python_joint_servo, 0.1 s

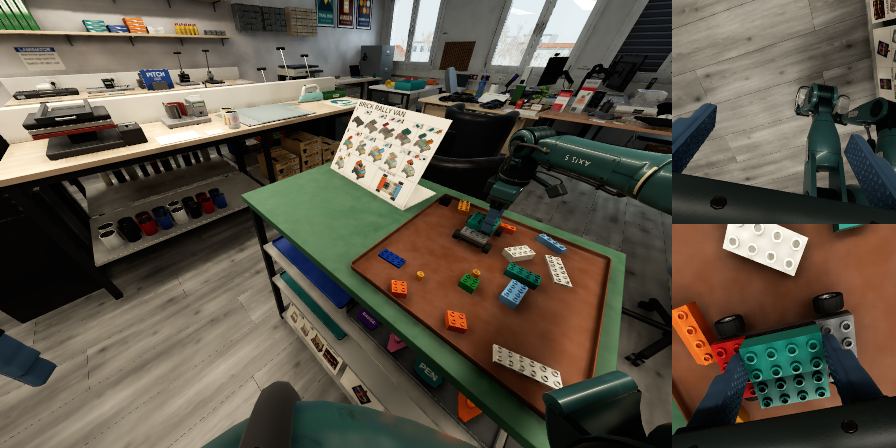R joints 101 65 -107 65 -84 87 -32, 490 -528 928, -1 -1 -100, -51 86 0, 62. L joints 135 89 -110 137 108 -106 50, 270 332 1023, 1 -1 -100, 1 -100 1, 110. Torso joints 356. Base. Head -13 38. Camera 112 -17 1296, 77 -17 -62, -22 -98 0
right.servo_j([1.767, 1.138, -1.865, 1.138, -1.458, 1.516, -0.554])
right.gripper.move(0.062)
left.servo_j([2.353, 1.560, -1.923, 2.385, 1.892, -1.845, 0.877])
left.gripper.move(0.110)
torso.move(0.356)
base.move(0.000, 0.000, 0.000)
head.move(-0.219, 0.666)

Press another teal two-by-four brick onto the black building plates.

right.servo_j([1.723, 1.125, -1.872, 1.112, -1.448, 1.482, -0.570])
right.gripper.move(0.052)
left.servo_j([2.351, 1.547, -1.925, 2.380, 1.895, -1.841, 0.884])
